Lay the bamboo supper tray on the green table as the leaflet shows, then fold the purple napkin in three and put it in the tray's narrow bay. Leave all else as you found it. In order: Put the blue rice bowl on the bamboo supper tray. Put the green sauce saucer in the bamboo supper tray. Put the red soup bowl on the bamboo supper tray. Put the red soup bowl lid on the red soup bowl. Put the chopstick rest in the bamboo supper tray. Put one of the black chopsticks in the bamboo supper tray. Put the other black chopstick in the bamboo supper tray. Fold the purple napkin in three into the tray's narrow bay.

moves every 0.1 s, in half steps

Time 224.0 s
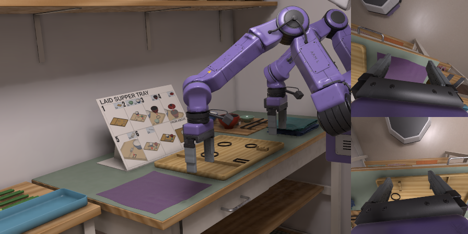C512 R590600641500600500446500416094e654506678 L513600549500600500446500416094e584504568

hold
B503500495
B510500483
B519499466
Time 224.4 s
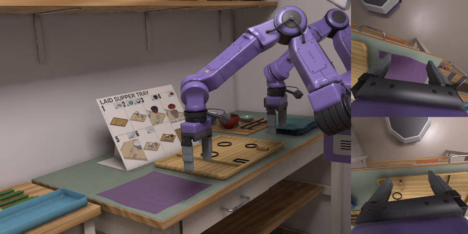C512 R590600644500600500444500417094e654506679 L510599554499600500444500417094e582504570

R498502506 L497502507 B528499451
L496502509 B535498441
B540498434
R501500503 B541497430
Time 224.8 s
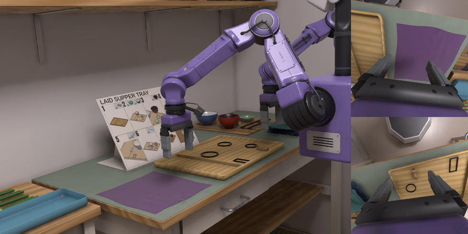C512 R589600665500600500430500429094e659506687 L495600592500600500430500429094e570504591

B540498433
L502498501 B535498440
B529499451
B521499464
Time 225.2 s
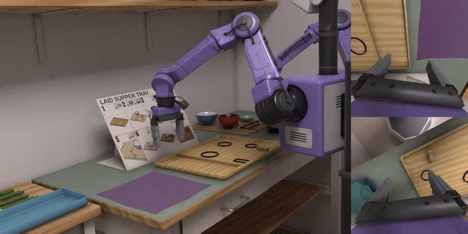C512 R593601684500600500419500442094e666506694 L487600628500600500419500442094e561504616

L502498494 B511500482
R500498496 B503500499
R500498494 L502498490 B500500515
B499500529
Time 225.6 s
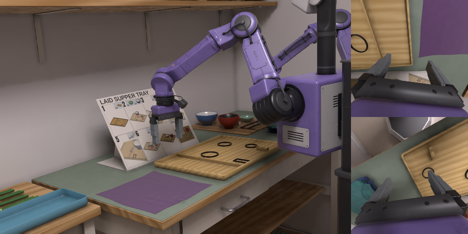C512 R592600685500600500419500441094e666506696 L487599628500600500419500441094e560504620

R496500499 B500500542
L496502499 B500500553
L499500497 B500500563
R499500497 L500500496 B500500570
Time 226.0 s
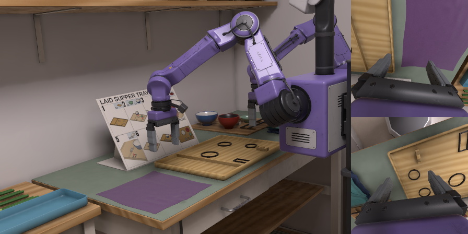C512 R579600677500600500430500428094e652506699 L485600603500600500430500429094e558504608

B500500574
B500500576
B500500575
B500500571
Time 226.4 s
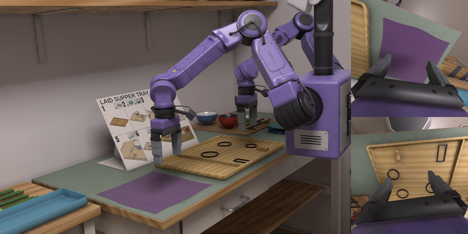C512 R564601663500600500448500415094e630506701 L489600570500600500448500415094e559504592

B500500564
B500500555
B500500545
B500500532
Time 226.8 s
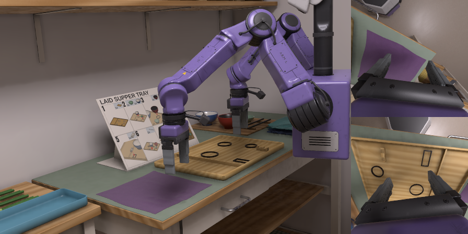C512 R556600651500600500462500408094e614506699 L496600548500600500462500408094e563504579

B500500518
R501500503 L499498504
hold
hold
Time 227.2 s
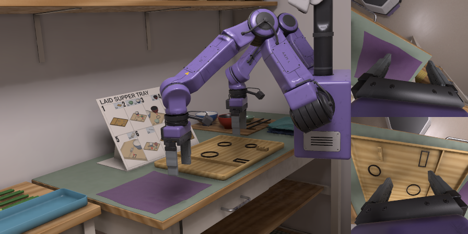C512 R555601650500600500463500407094e611506698 L497600545500600500463500407094e564504577

L499500502
hold
hold
R496498533502496501460
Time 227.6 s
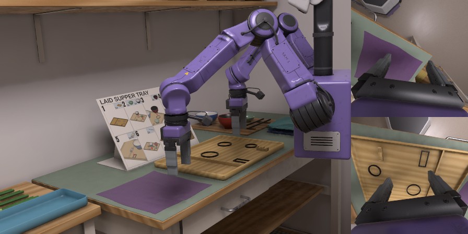C512 R555600650500600500463500407094e611506699 L497600546500600500463500407094e564504577

R491496567503492499460
R487494606505488498460
R482494630505486498472e535528571
R480494645505484498500e538534575
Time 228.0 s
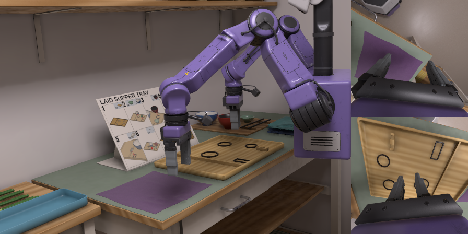C512 R553600666501600502469502405030e615508706 L497600546500600500463500407094e564504577

R480494651507482498500e538538573
R479494653507482498500e537538564
R481494654510482497500e535538559
R479492653510482497500e531540553
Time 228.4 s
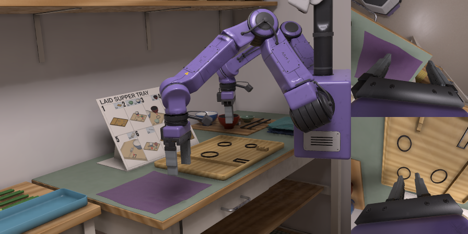C512 R550598689501600505479505402030e621514717 L497600546500600500463500407094e564504577

R479492655509482499500
R479494655509482499500
R481494655509482499500
R481492655509484499500e512538535
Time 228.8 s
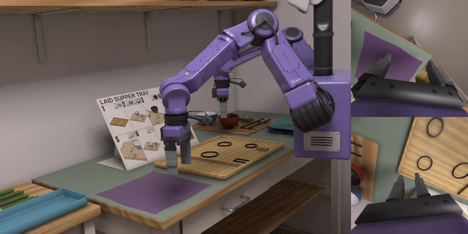C512 R546597713501600509489509401030e625520724 L497600546500600500463500407094e564504577

R479492653509484499500e507540533
R479492655509484499500e500540528
R479492655509482499500e495538524
R479492655509482499500e488536521
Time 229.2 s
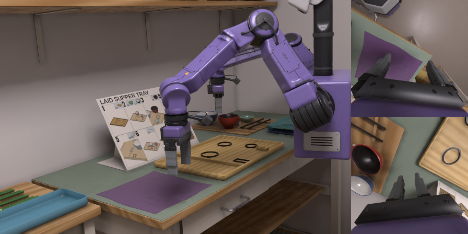C512 R543596737500599513498513401030e626526729 L497600546500600500463500407094e564504577

R479492655508482501500
R479492655508482501500
R479492655508482501500
R478492652508482501500
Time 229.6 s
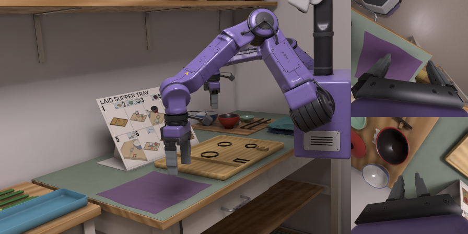C512 R540595761499599516508516402030e622532731 L497600546500600500463500407094e564504577

R479496648508482501500
R482518630508484501500
R483540605507488503500e453554505
R489556568506492502500
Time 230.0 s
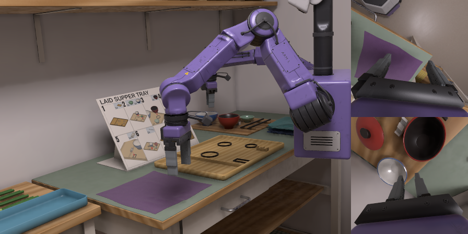C512 R537598780498598518516518403030e613538731 L497600546500600500463500407094e564504577

R493556536
R496540516
hold
L501500498
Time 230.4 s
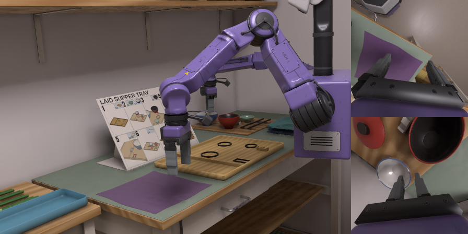C512 R536604784497598520517520403030e611543732 L497600546500600500463500407094e564504577

hold
hold
hold
R497526501
R494552504
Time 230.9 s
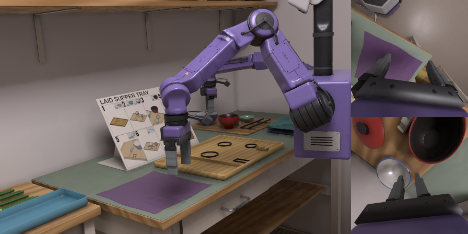C512 R536605784496598520517520403030e611543732 L497600545500600500463500407094e564504577

R495566509
R494562510502500501500
R497542507
hold
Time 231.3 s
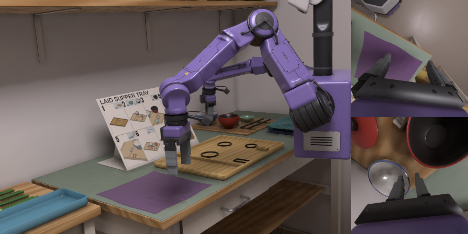C512 R535615785497598520517520403030e609547732 L497600546500600500463500407094e564504577

hold
hold
hold
R500500500500500500470
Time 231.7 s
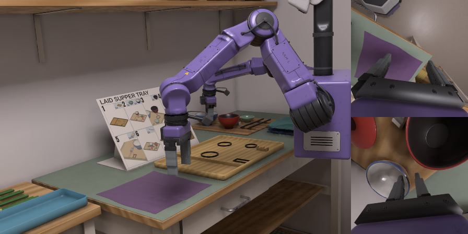C512 R535616785497598520517521404030e609547732 L497600546500600500463500407094e564504577

hold
hold
R500500500
R500496500
R501470498
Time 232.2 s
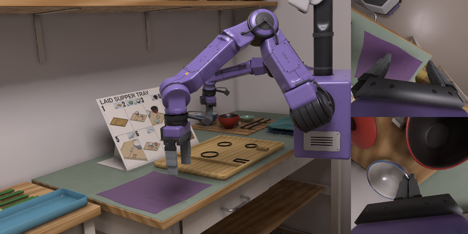C512 R535615785497598520517521404007e609547732 L497600546500600500463500407094e564504577

R499440491500504500500
R494416466500512500500
R488410431500522500500e512448485
R483426399500532500500e511444483
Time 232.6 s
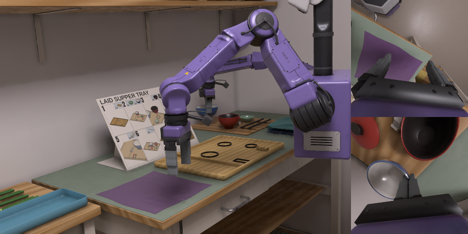C512 R534604779498598520510520403007e610542731 L497600546500600500463500407094e564504577

R479448378500538500500e505444476
R477466365500542500500e496444471
R478474358501544498500e487446463
R478476357501544498500e480448458
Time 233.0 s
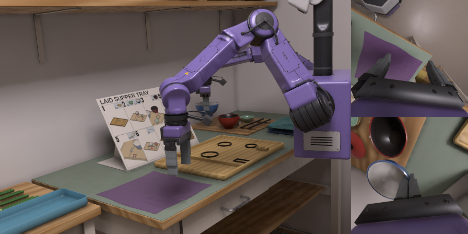C512 R531598759502598520488521403007e610533727 L497600546500600500463500407094e564504577

R479478355500546500500
R478478357500546500500
R476478356500546500500
R476478356500546500500e461458435
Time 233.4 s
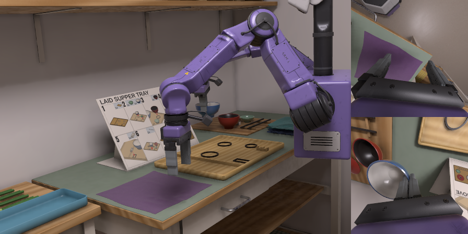C512 R527595736507598519464521409007e606525719 L497600546500600500463500407094e564504577

R475478353500544500500e460462433
R477478354500544500500e459466428
R477478354500544500500e457470423
R477478354500546500500e456474419
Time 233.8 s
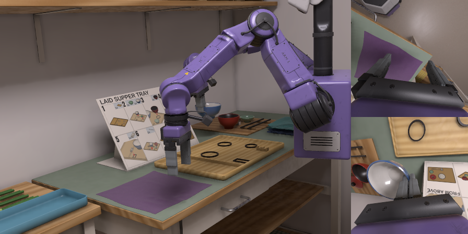C512 R523591714511598517444521420007e600519708 L497600546500600500463500407094e564504577

R475478353500546500500e457478417
R475478353500546500500e458484415
R475478353498544499500
R475478353498544499500
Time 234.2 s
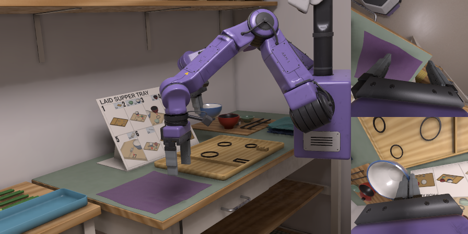C512 R519588691515598513426520436007e593516695 L497600546500600500463500407094e564504577

R475480353500544500500
R475482353500544500500
R476490356500544500500e462514415
R479520372500540500500e463524430
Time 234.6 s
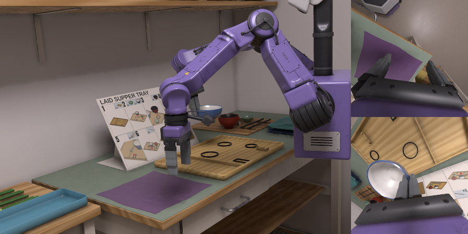C512 R515585669518598509413520456007e587516681 L497600545500600500463500407094e564504577

R483556395500532500500
R488590431500522500500
R494606461
R499598485
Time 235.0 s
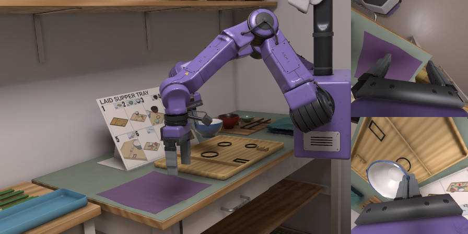C512 R513598657519598507408521467007e582522673 L497600545500600500463500407094e564504577

R501578496
R502548501
hold
hold
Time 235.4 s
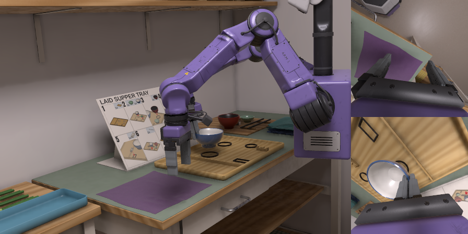C512 R514606657519598507408520467007e580524673 L497600545500600500463500407094e564504577

hold
hold
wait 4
R502516501
R502532501
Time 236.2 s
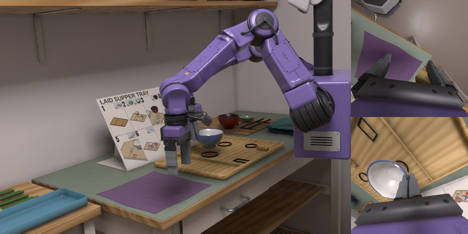C512 R514608657519598507408520467007e580524673 L497600545500600500463500407094e564504577

R502542501
R502540501
R502532501
R502524501
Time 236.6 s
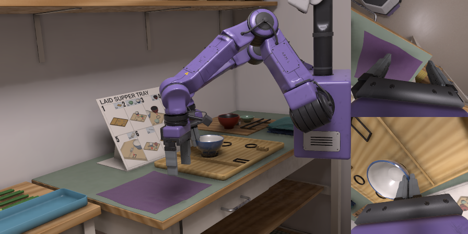C512 R514614657519598507408520467007e578527673 L497600545500600500463500407094e564504577

hold
R500508500500500500519
hold
hold
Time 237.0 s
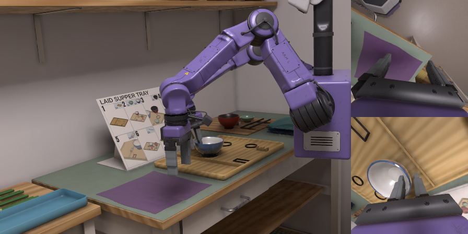C512 R514615658519598507408520467026e578527673 L497600545500600500463500407094e564504577

hold
R502496501
R502468501e507490509
R505438508498498499500
R520426538498490499500
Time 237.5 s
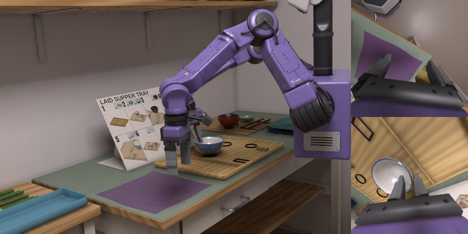C512 R514610658519598507408520467026e579526674 L497600545500600500463500407094e564504577

R536434572496482500500
R554456605493476502500
R564476623491470501540e566452596
R568490634491468501540e569464604
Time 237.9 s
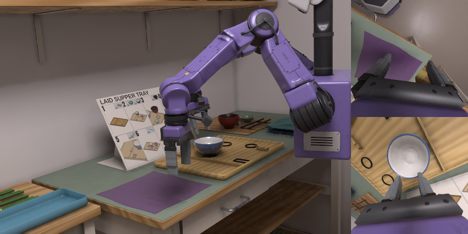C512 R522603674517598506413518454059e587518684 L497600545500600500463500407094e564504577

R569496636491466501540e571476605
R569498636492466499526e574486602
R571498637492466499500e576494598
R571498637492466499500e579502595
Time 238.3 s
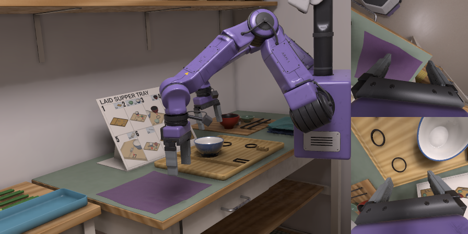C512 R532602695516599504423515438092e599514700 L497600545500600500463500407094e564504577

R573498638492468499500e581510591
R573498638491468496500e580516587
R573498638491468496500e580522582
R573498640493466497500e578528575
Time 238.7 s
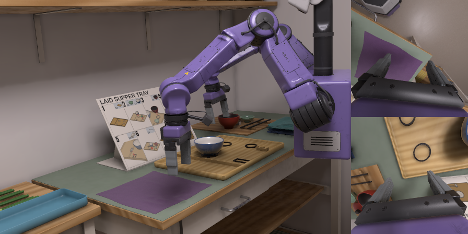C512 R544602716516599501435512425092e611516714 L497600545500600500463500407094e564504577

R571500639493466497500e577534568
R573500640493466497500e572538562
R573498638493468495500e566542556
R573498640493468495500
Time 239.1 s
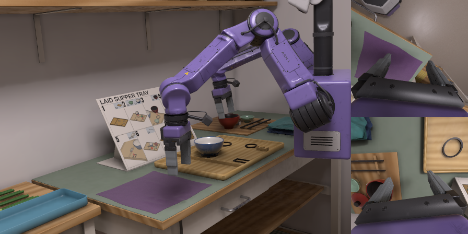C512 R554601738517599500450509414092e623522725 L497600546500600500463500407094e564504577

R574498640493468495500
R574498640493468495500
R574498640494468493500e538546534
R574498640494468493500e529548531
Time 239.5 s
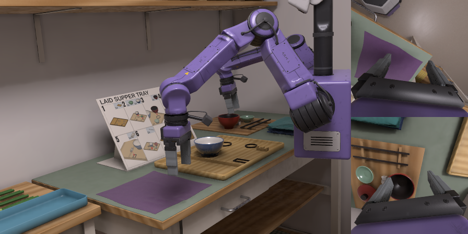C512 R565601759519598499466506406092e632528731 L497600545500600500463500407094e564504577

R574500640494466493500e519548529
R574498640494468493500e508542523
R574498640495468492500e497542520
R576498641495468492500
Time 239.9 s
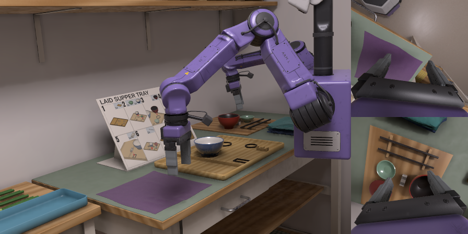C512 R577601781522598498483502402092e634535735 L497600546500600500463500407094e564504577

R573502638495468492500
R566522622497472492500
R554544598498478495500
R536558563500484496500
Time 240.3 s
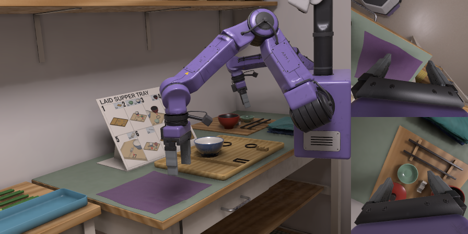C512 R586604799526597499497499400092e629542737 L497600546500600500463500407094e564504577

R519558535
R507540516503496499500
hold
hold
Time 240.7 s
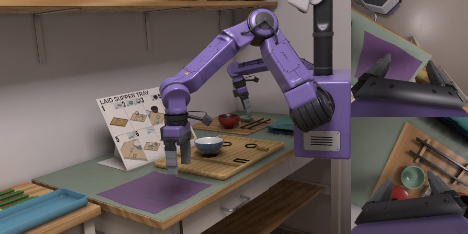C512 R588611802526596500500500400092e627546738 L497600546500600500463500407094e564504577

hold
hold
R498518493
R497536486
R497552486
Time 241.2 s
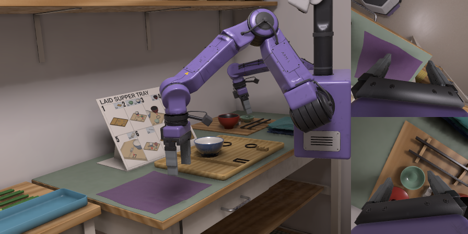C512 R588613801526596500500500400092e627546738 L497600545500600500463500407094e564504577

R497556490
R500554496
R501544498
R500528500
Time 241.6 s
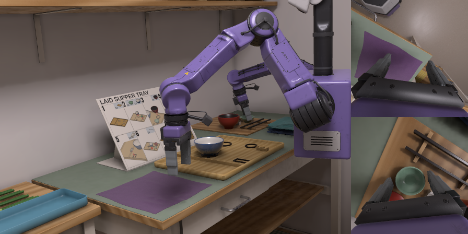C512 R587621800526596500500500400092e627549739 L497600546500600500463500407094e564504577

hold
hold
hold
hold
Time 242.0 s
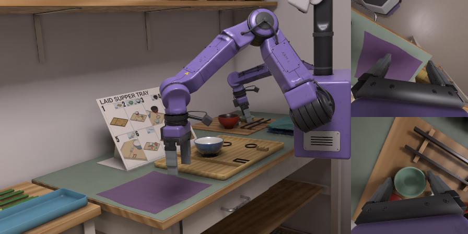C512 R587623800526596500500500400092e627549739 L497600546500600500463500407094e564504577

R500500500500500500460
R500500500500500500460
R500500500500500500460
R500500500502500501490
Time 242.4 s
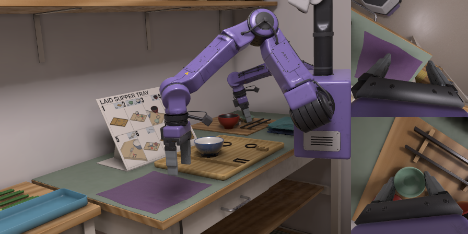C512 R587623800526596500500500400074e627549739 L497600546500600500463500407094e564504577

R501484498502500501490e512498502
R501454498500500500490
R498420484500498500500
R495398462500494500500
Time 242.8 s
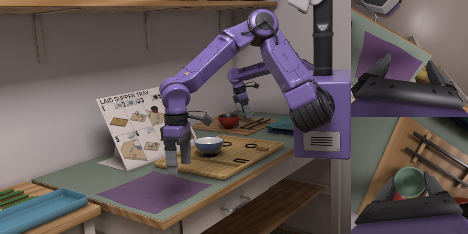C512 R587616799526597501500501400074e629548739 L497600546500600500463500407094e564504577

R491402428500488500500
R488426397498482499500e578462492
R486456375498478499500e579478494
R483480361498476499500e572490496
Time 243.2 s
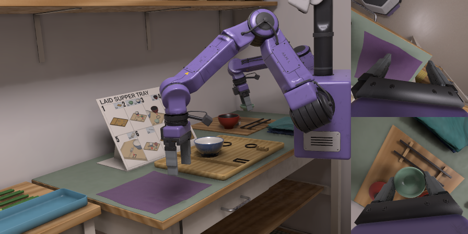C512 R585605784525597504510501400074e640541738 L497600545500600500463500407094e564504577

R481494355498476499500e560496495
R481500351498476499500e545496494
R481504349498474499500e533494493
R483506350498474499500e520488493
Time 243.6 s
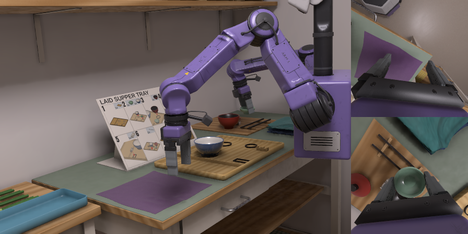C512 R582605761525597507523501403074e649540737 L497600546500600500463500407094e564504577

R483506350498474499500e507482492
R483506350498474499500e495476492
R483506350498474499500e485470490
R483506350498476499500e473466487
